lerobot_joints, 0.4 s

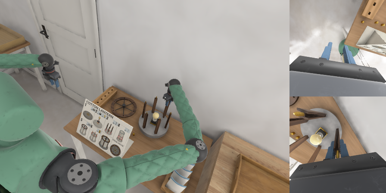R joints 76 42 -81 81 80 -88 -26, 908 -294 985, 0 0 -100, 90 -44 0, 15. L joints 97 89 -100 134 -92 87 49, 503 455 1082, 0 0 -100, 7 -100 0, 36. Torso joints 767. Base. Camera 2 -463 1981, 63 26 -73, 49 -86 11
{"right_j1.pos": 76.3, "right_j2.pos": 42.0, "right_j3.pos": -80.9, "right_j4.pos": 81.2, "right_j5.pos": 79.6, "right_j6.pos": -87.8, "right_j7.pos": -25.5, "right_grip.pos": 14, "left_j1.pos": 96.7, "left_j2.pos": 89.0, "left_j3.pos": -99.9, "left_j4.pos": 134.4, "left_j5.pos": -92.4, "left_j6.pos": 87.4, "left_j7.pos": 49.3, "left_grip.pos": 33, "t1.pos": 767.4, "forward.pos": 0.0, "left.pos": 0.0, "turn_left.pos": 0.0}

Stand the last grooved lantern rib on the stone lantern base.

{"right_j1.pos": 75.5, "right_j2.pos": 41.9, "right_j3.pos": -81.0, "right_j4.pos": 81.0, "right_j5.pos": 79.1, "right_j6.pos": -86.9, "right_j7.pos": -25.6, "right_grip.pos": 0, "left_j1.pos": 96.7, "left_j2.pos": 88.9, "left_j3.pos": -99.9, "left_j4.pos": 134.3, "left_j5.pos": -92.4, "left_j6.pos": 87.4, "left_j7.pos": 49.3, "left_grip.pos": 33, "t1.pos": 767.2, "forward.pos": 0.0, "left.pos": 0.0, "turn_left.pos": 0.0}
